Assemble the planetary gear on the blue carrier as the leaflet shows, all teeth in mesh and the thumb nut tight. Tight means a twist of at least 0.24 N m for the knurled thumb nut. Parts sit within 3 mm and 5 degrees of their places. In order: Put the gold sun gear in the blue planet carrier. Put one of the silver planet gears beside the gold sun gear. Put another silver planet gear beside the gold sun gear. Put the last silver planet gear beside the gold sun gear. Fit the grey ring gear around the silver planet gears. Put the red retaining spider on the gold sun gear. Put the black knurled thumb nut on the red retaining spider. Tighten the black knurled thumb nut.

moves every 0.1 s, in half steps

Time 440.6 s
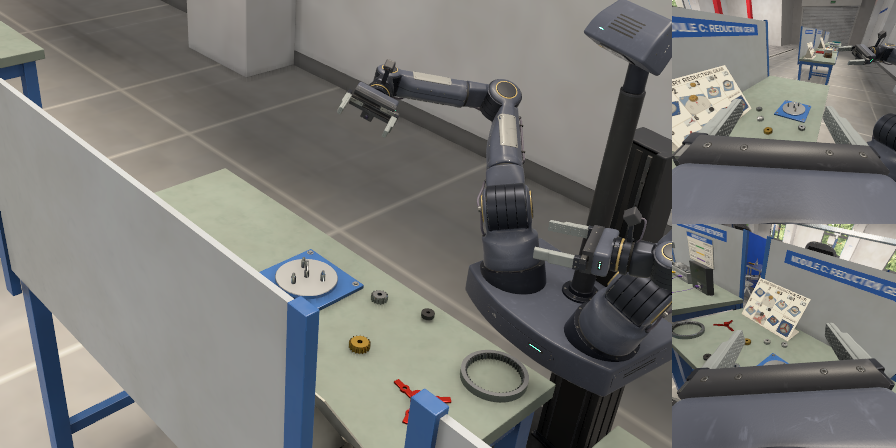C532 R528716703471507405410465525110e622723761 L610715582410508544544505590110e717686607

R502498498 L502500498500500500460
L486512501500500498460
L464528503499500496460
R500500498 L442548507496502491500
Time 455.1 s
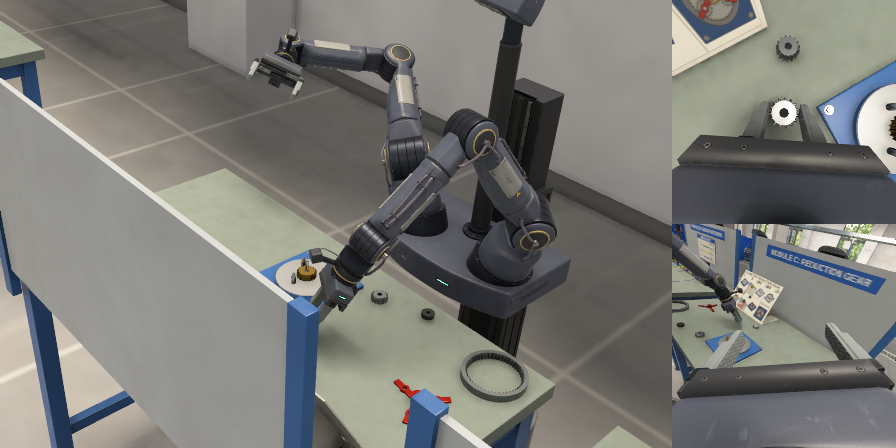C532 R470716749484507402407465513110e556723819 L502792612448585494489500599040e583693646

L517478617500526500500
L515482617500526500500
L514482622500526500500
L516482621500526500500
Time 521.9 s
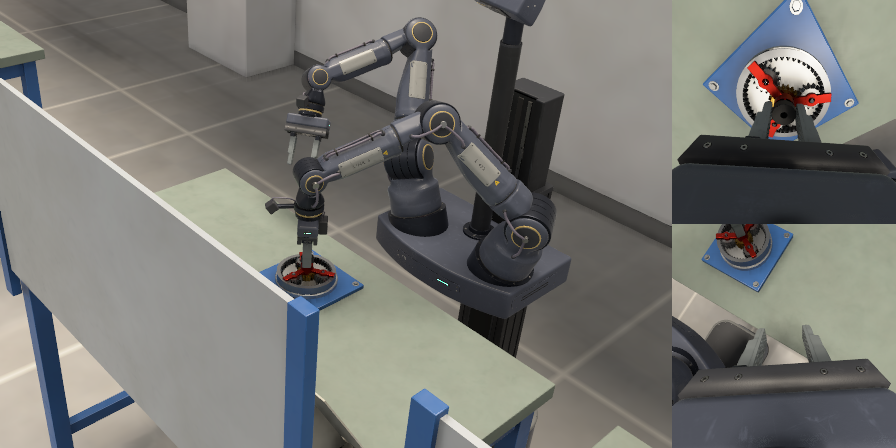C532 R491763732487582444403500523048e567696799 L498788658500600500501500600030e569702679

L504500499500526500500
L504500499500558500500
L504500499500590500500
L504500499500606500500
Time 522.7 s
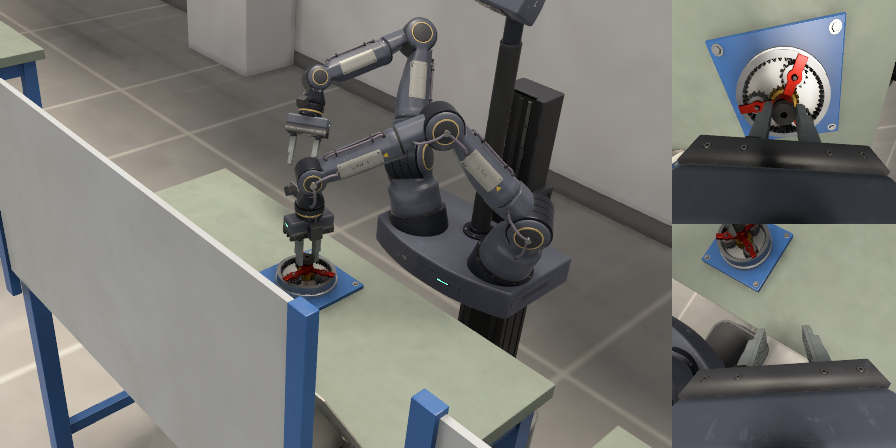C532 R491763732487582444403500523048e567696799 L498788658500600500589500546030e570700669

L504500499500608500500
L504500499500610500500
L504500499500612500500
L502500500500608500500
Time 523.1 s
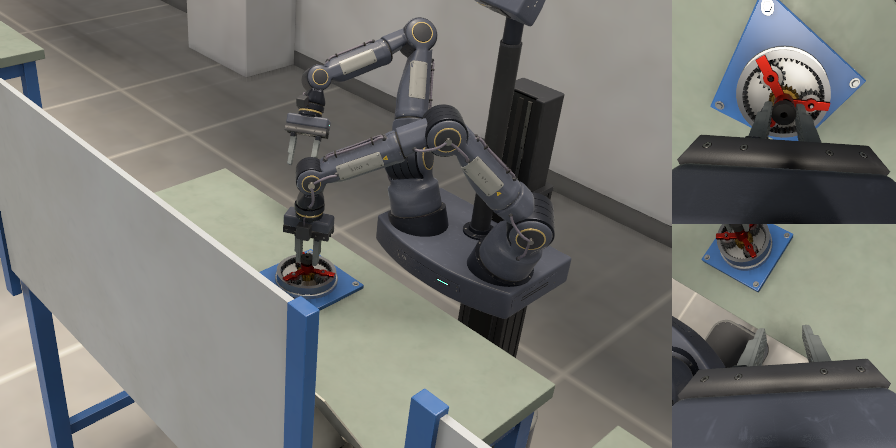C532 R491763732487582444403500523048e567696799 L498788658500600500592500460030e571699662

L502500500500608500500
L502500500500610500500
L502500500502610500500
L502500500500608498500
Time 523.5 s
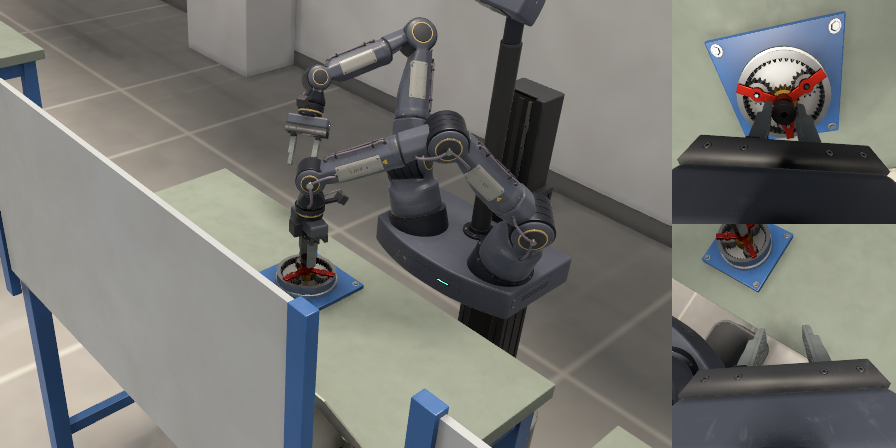C532 R491763732487582444403500523048e567696799 L499788658500600500537500407030e571700655

L502500500500610500500
L502500500500610500500
L502500500500608500500
L502500500500610500500
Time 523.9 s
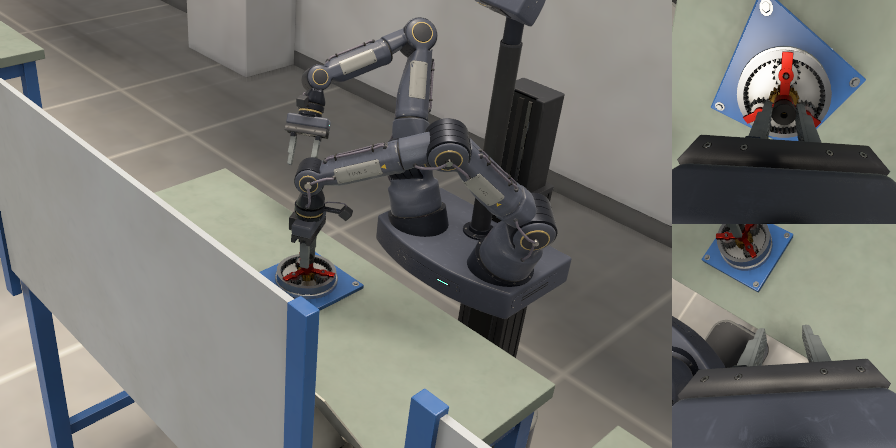C532 R491763732487582444403500523048e567696799 L499788658500600500468500405030e571702648

L502500502500608500500
L502500502500608500500
L502500502500610500500
L502500502500608498500
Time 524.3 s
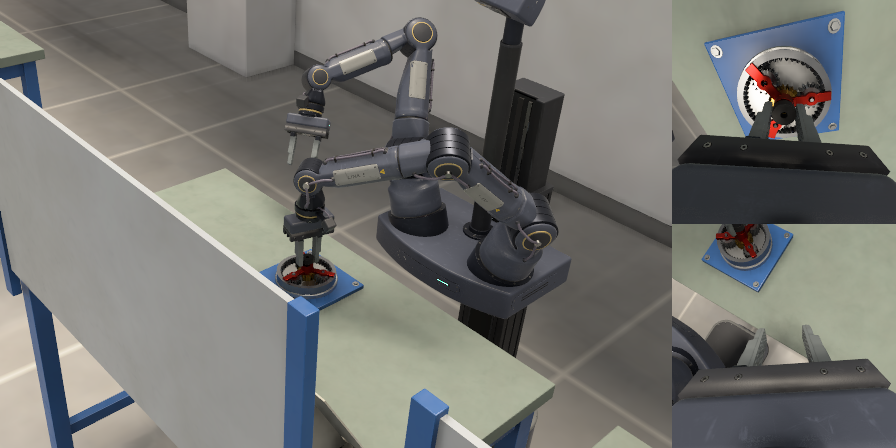C532 R491763732487582444403500523048e567696799 L498788658500600500407500464030e571704643

L502500502500610498500
L502500502502612500500
L502500502502608500500
L504500501502610498500
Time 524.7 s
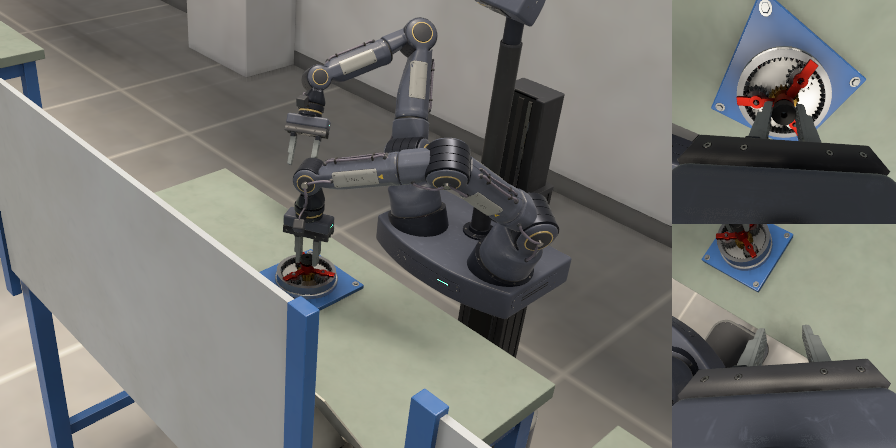C532 R491763732487582444403500523048e567696799 L498788658500600500409500542030e571707637

L504500501502608498500
L504500501500608498500
L504500501500608498500
L504500501500610498500
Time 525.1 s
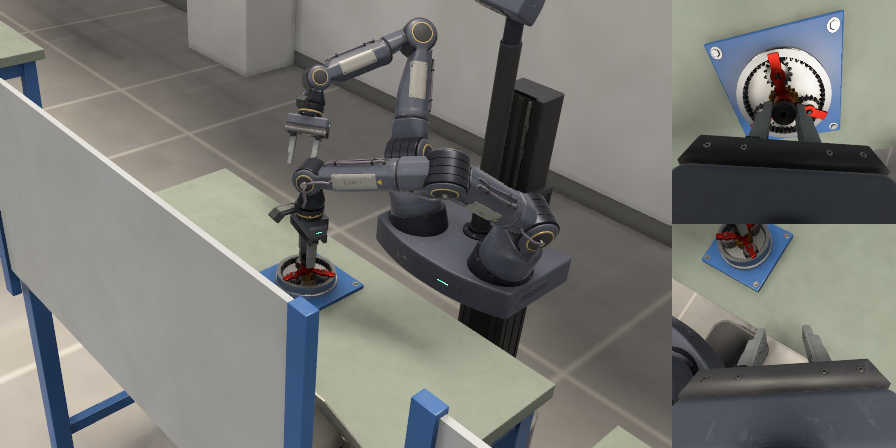C532 R491763732487582444403500523048e567696799 L498788658500600500466500594030e570711633

L504500501500602498510
L504500501500574498500
L504500499500540498500
L504500499500516500500
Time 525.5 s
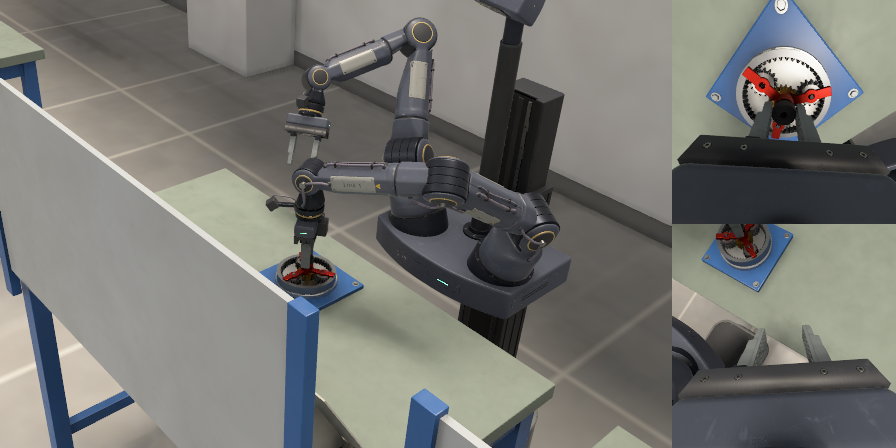C532 R491763732487582444403500523048e567696799 L498788658500600500519500598035e570714630

L504498499500504500500
hold
L502498500
hold
hold
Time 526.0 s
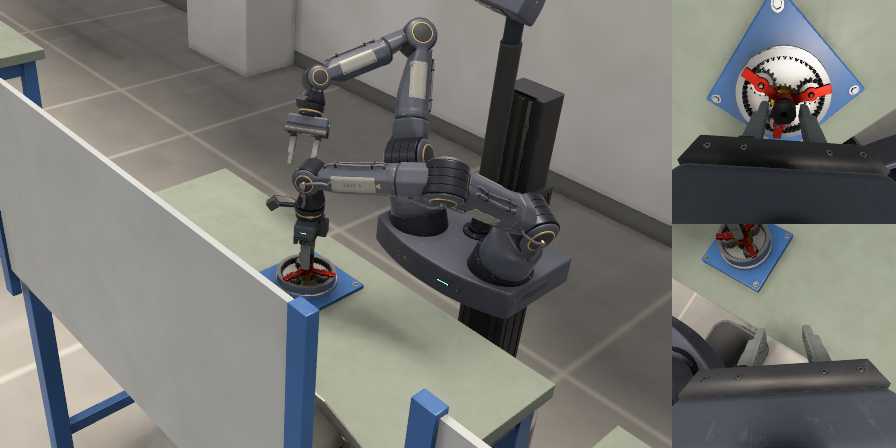C532 R491763732487582444403500523048e567696799 L499788658500600500520500598040e570714630

hold
L502498500500456500500
L502498500500412500500
L502498502500392500500
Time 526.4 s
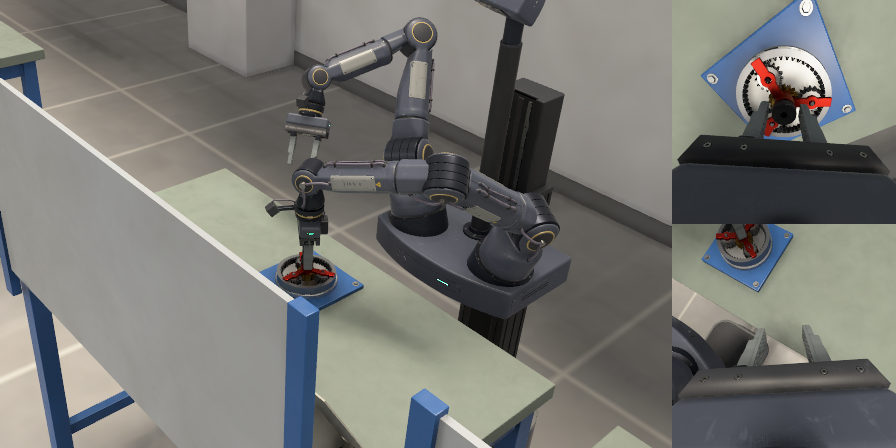C532 R491763732487582444403500523048e567696799 L498788658500600500480500598040e570712632

L504498499500392500500
L502498500498392500500
L502498500498390500500
L502498502500390500500
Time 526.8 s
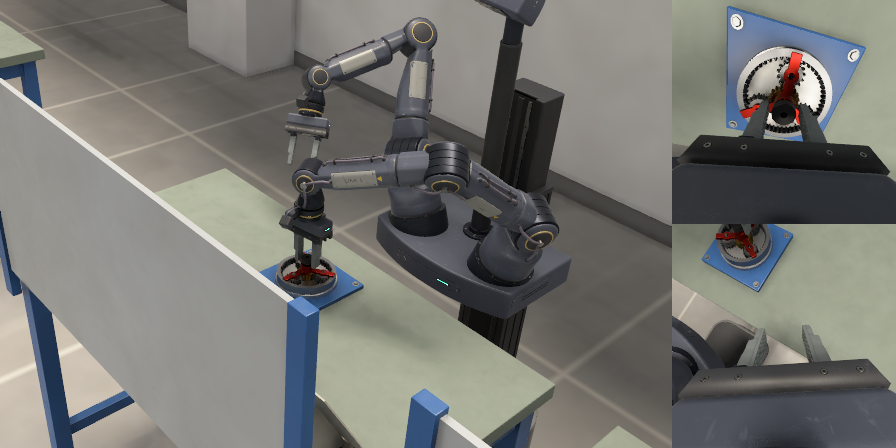C532 R491763732487582444403500523048e567696799 L498788658501600500417501556040e571708637

L504498499500392502500
L504498499500390500500
L502498502500388500500
L502498500500388500500
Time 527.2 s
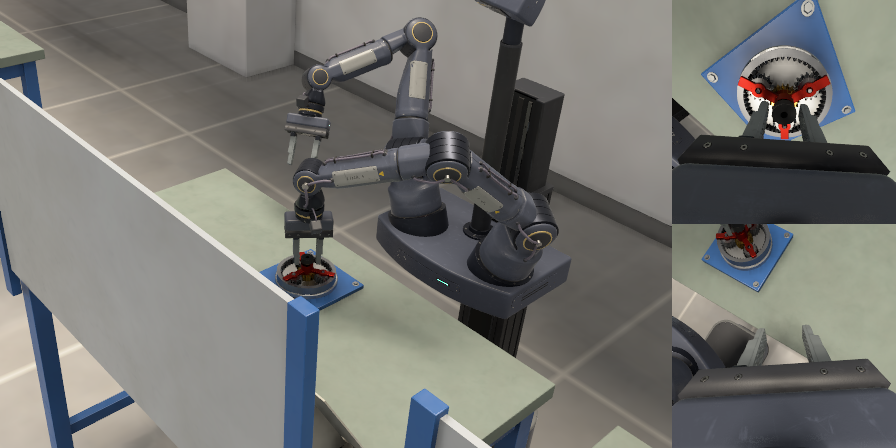C532 R491763732487582444403500523048e567696799 L498788658500600500401500489040e571705642

L502498500500392500500
L502498500500392500500
L502498500498392500500
L504498501498390500500
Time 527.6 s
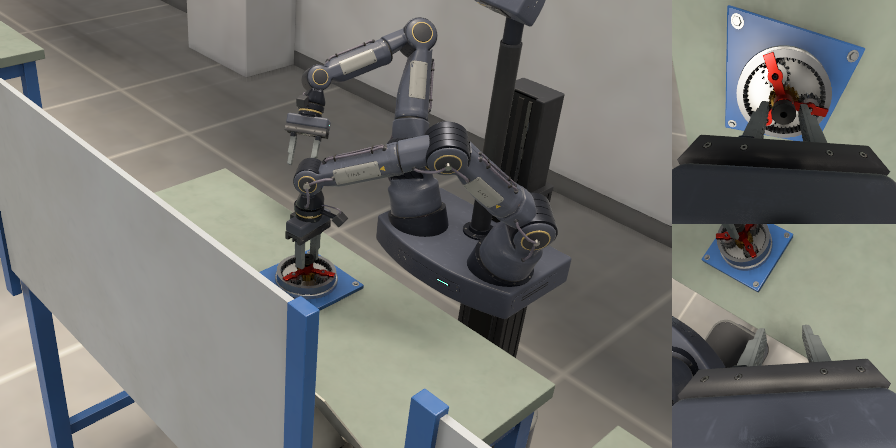C532 R491763732487582444403500523048e567696799 L498788658500600500446500416040e571703647

L504498501500392500500
L502498500500392500500
L502498498500392500500
L502500500500392500500
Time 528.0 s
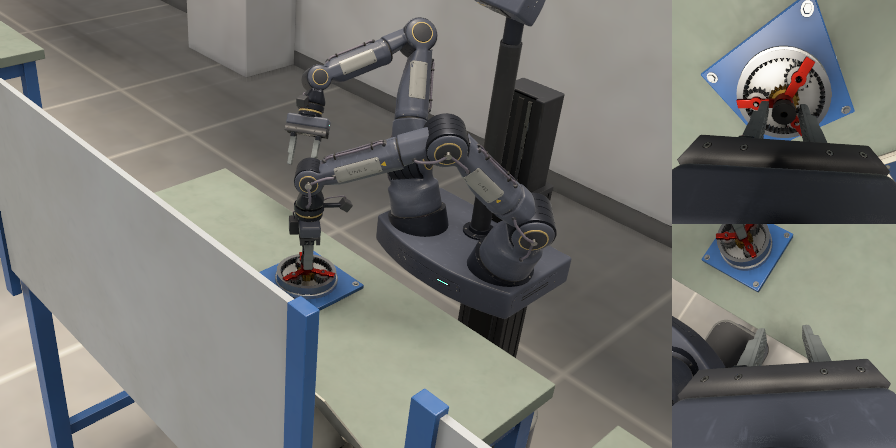C532 R491763732487582444403500523048e567696799 L498788658501600500521500402040e571701653

L502500500500390500500
L502498502500392500500
L504498501498390500500
L504498499498390500500
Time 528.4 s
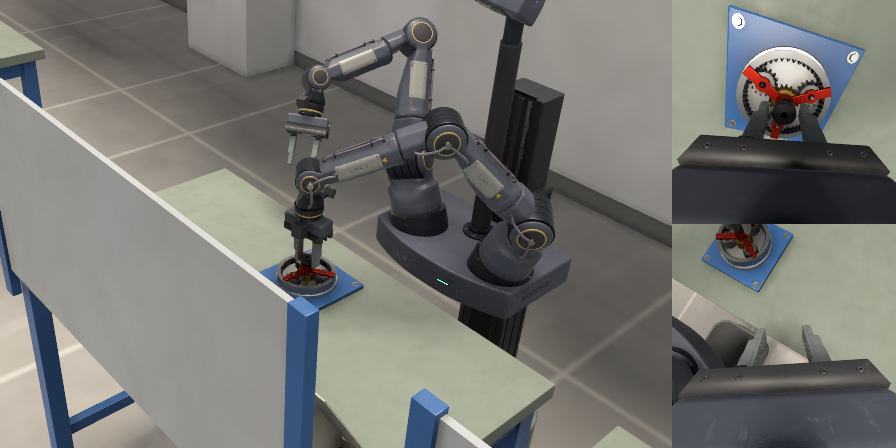C532 R491763732487582444403500523048e567696799 L499788658501600500585499447040e571700660

L502500500500392500500
L502500500500392502500
L502498500500390502500
L504498499498390500500
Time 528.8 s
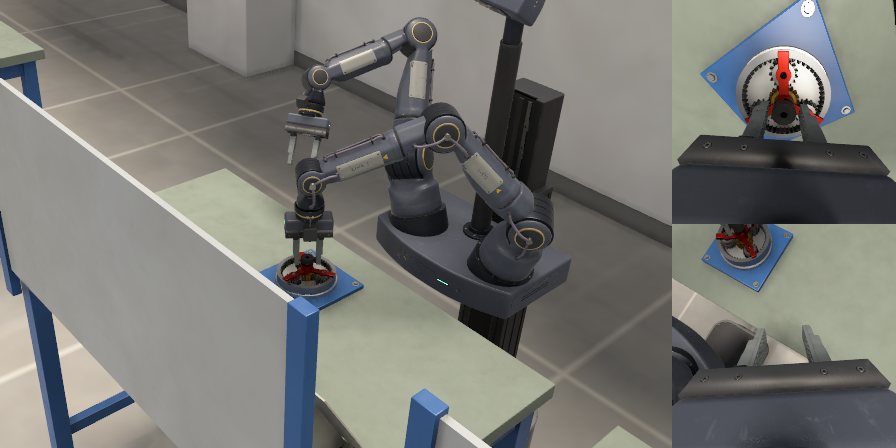C532 R491763732487582444403500523048e567696799 L498788658500600500597500522040e570700667

L502498500500390500500
L502498502500392500500
L504498499500392500500
L504498499498392500500
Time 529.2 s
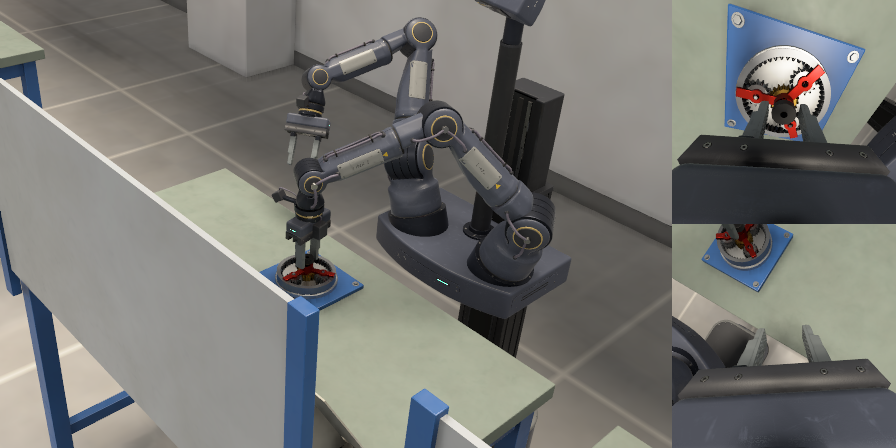C532 R491763732487582444403500523048e567696799 L499788658501600500553500585040e570701673

L502500500498394500460
L502500500500418500500
L502498500500444502500
L502498500500472500500
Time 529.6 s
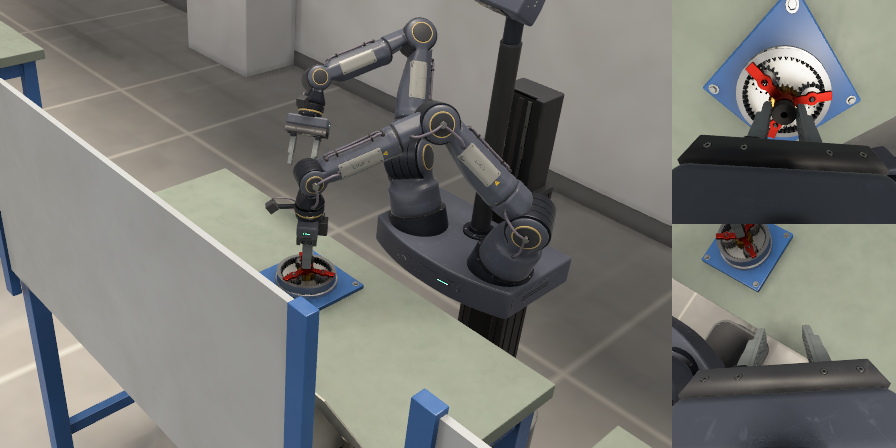C532 R491763732487582444403500523048e567696799 L498788658500600500503500600031e569702678

L502498502500492500500
L502498500500508500500
L502498500500526500500
L502498500500560500500
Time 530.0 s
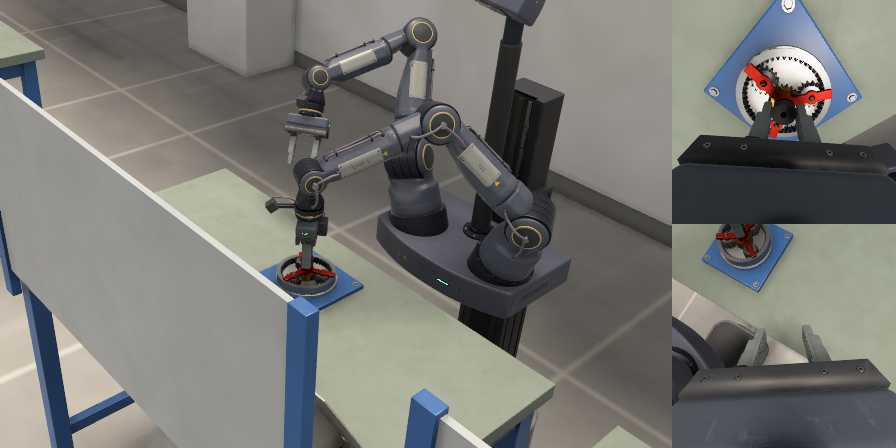C532 R491763732487582444403500523048e567696799 L498788658501600500509500600031e569702678

L502498500500594500500
L502498500500610500500
L502498500500614500500
L502498500500618500500
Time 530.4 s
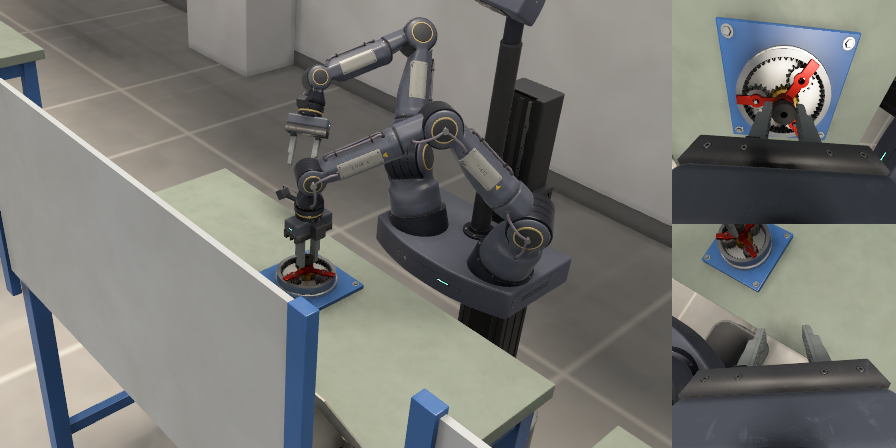C532 R491763732487582444403500523048e567696799 L498789658501600499580500559031e570701672

L502498500502616500500
L502498500502616500500
L502498500502614500500
L502498500502616500500
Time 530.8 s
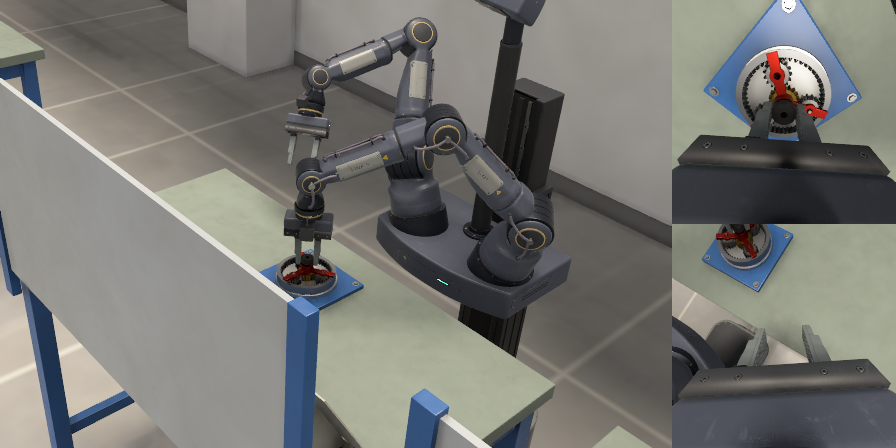C532 R491763732487582444403500523048e567696799 L498789658500600499600500491031e570700664

L504498499502618500500
L504498499502616500500
L502498500500614500500
L502498500500614500500
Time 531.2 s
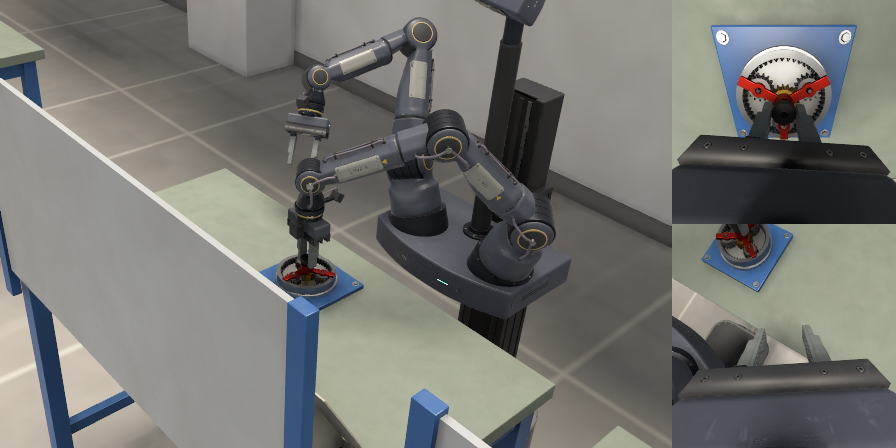C532 R491763732487582444403500523048e567696799 L498789658500600500551500414031e571700657

L502498500500618500500
L502498500500616500500
L502498500500616500500
L504498499500616498500
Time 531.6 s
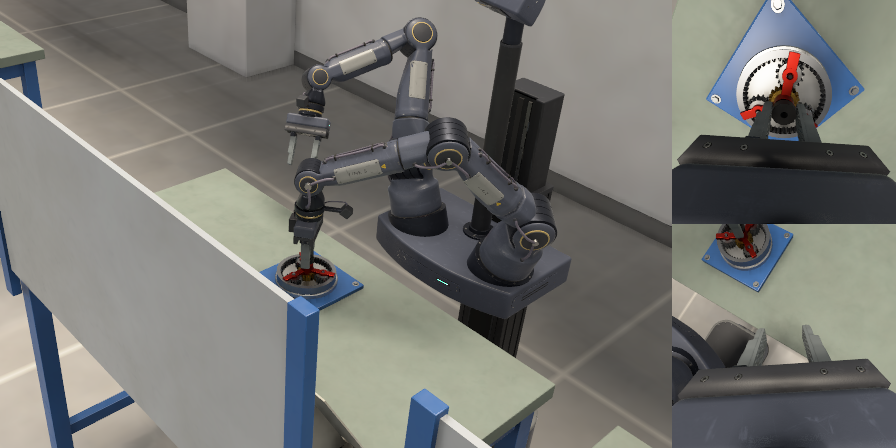C532 R491763732487582444403500523048e567696799 L498789658500600500470500405031e571702650

L504498499500616498500
L502498500500616500500
L502498500502614500500
L502498500502614500500
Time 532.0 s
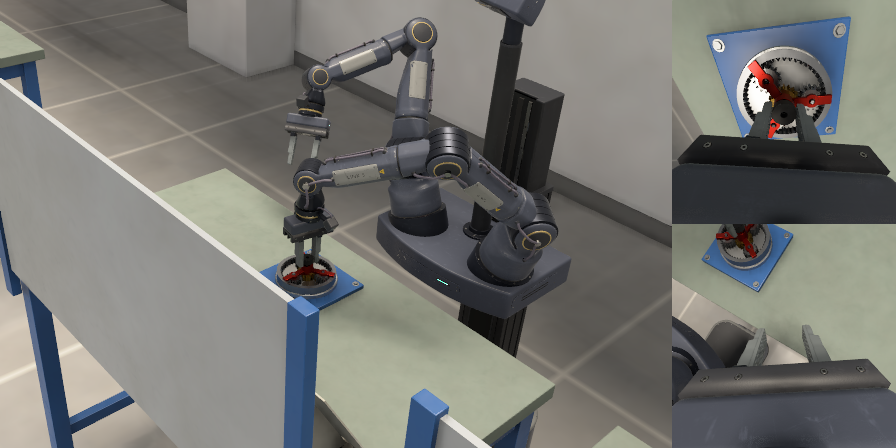C532 R491763732487582444403500523048e567696799 L498789658500600500414500448031e571704644

L502498500502616500500
L502498500500616500500
L504498499500618500500
L504498499500616500500
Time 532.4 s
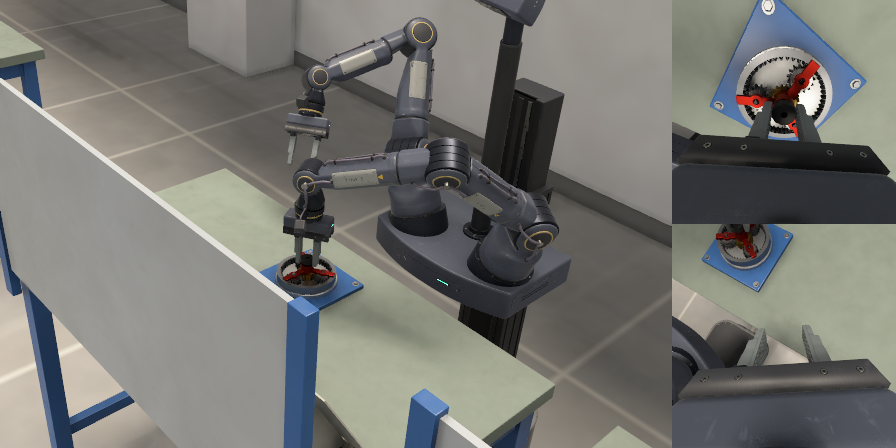C532 R491763732487582444403500523048e567696799 L498789658500600500408500539031e571707638

L504498499500614500500
L504498499500616500500
L502498500500612498500
L502498500500604498500
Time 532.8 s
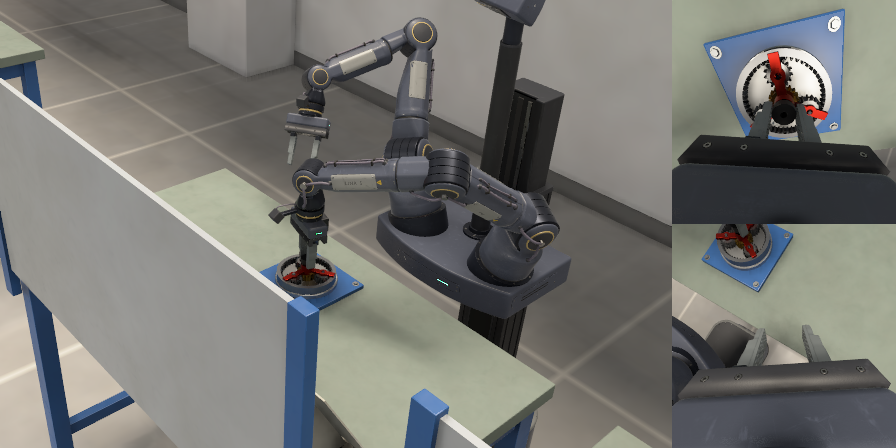C532 R491763732487582444403500523048e567696799 L498789658500600500466500594031e570711633

L502498500500590500500
L504498499500570500500
L504498501500556500500
L504500499500538500500
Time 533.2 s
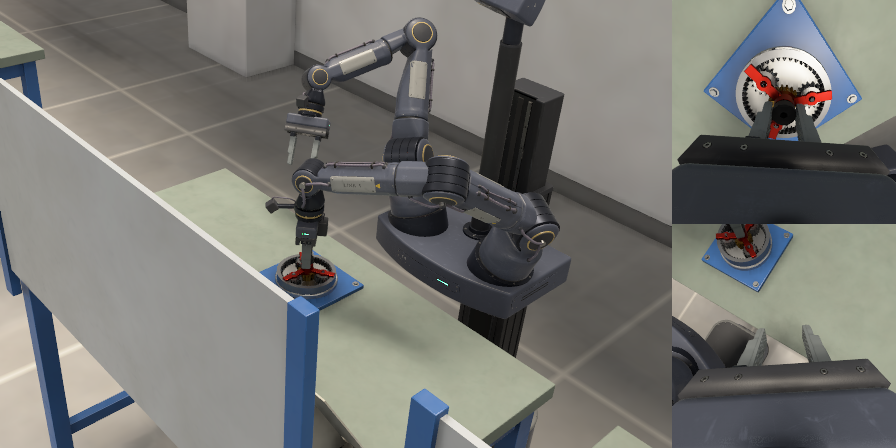C532 R491763732487582444403500523048e567696799 L498789658500600500512500599030e570713631

L504500499500526500500
hold
hold
L504500499500504500500
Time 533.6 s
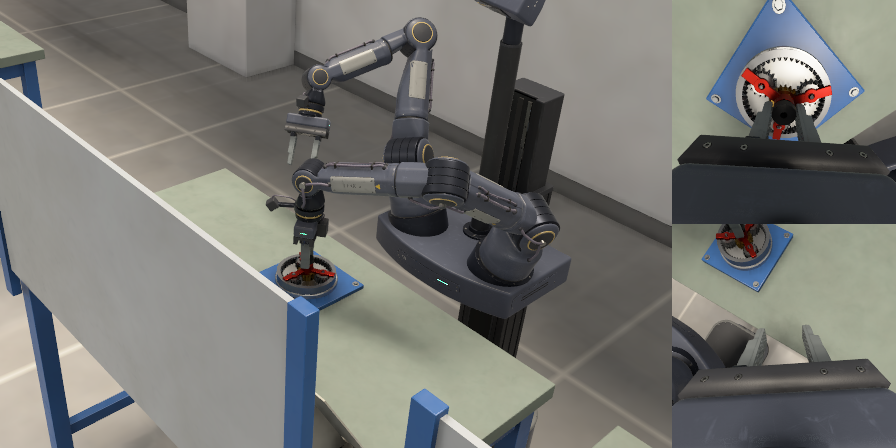C532 R491763732487582444403500523048e567696799 L498789658500600500519500598030e570714630

hold
hold
L504500499500502498520
hold
L504500499500502500500
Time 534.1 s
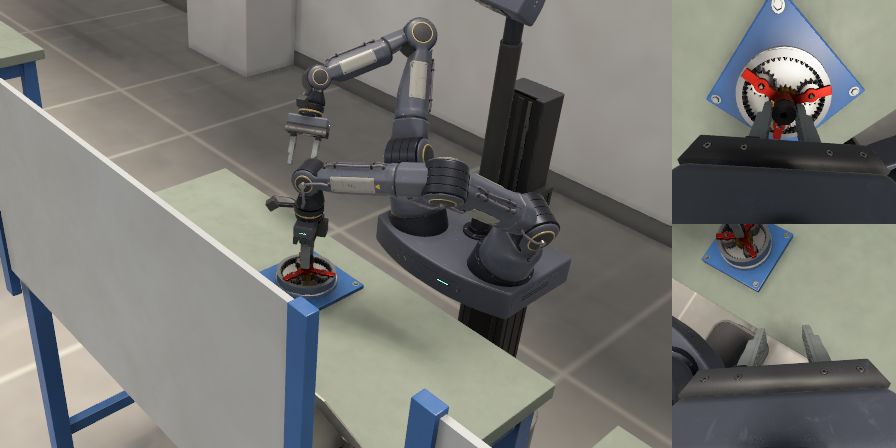C532 R491763732487582444403500523048e567696799 L498789658500600500520500598030e570714630

hold
hold
hold
L502494502
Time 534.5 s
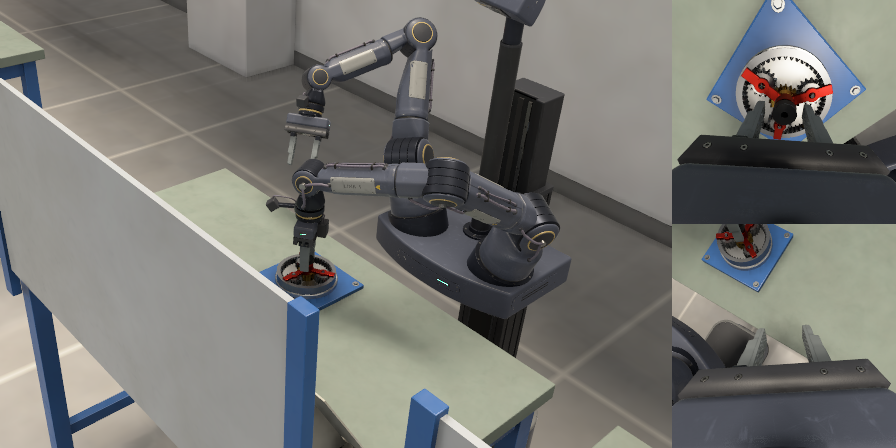C532 R491763732487582444403500523048e567696799 L498789658500600500521500598050e570714630

L502472502
L504446499
L515428495
L528420486
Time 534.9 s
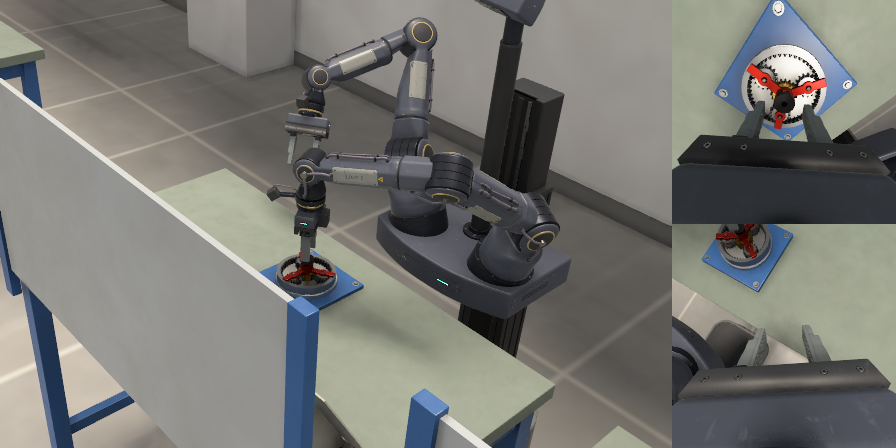C532 R491763732487582444403500523048e567696799 L499780657500600500521500598050e572710631

L548430474
L563446465e561466468
L574452459e568470460
L572454461e566476463
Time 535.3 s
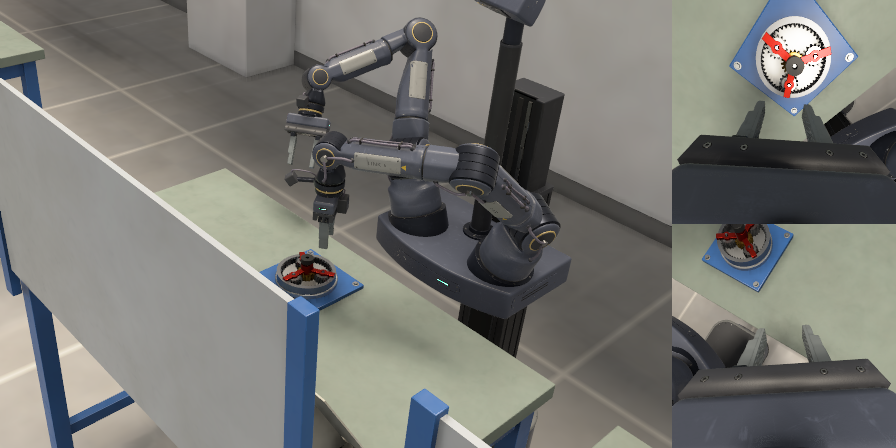C532 R491763732487582444403500523048e567696799 L511767651500600500521500598050e585703625

L559462470e555484469
L544472477e539492478
L526486487e520496488
hold
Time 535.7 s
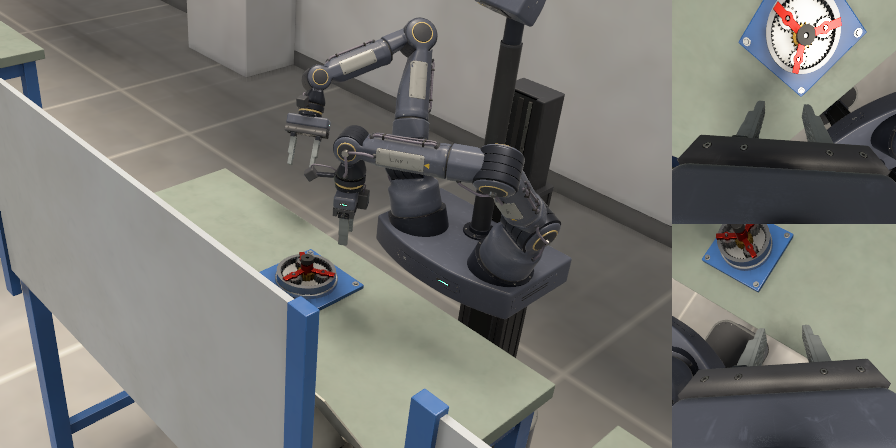C532 R491763732487582444403500523048e567696799 L520761646500600500521500598050e594700620

hold
L502498500
hold
hold
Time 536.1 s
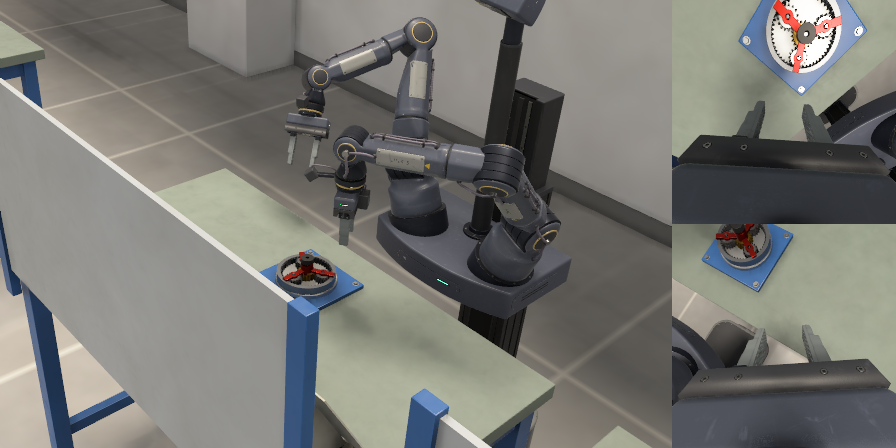C532 R491763732487582444403500523048e567696799 L520761646500600500521500598050e594700620

hold
hold
hold
hold
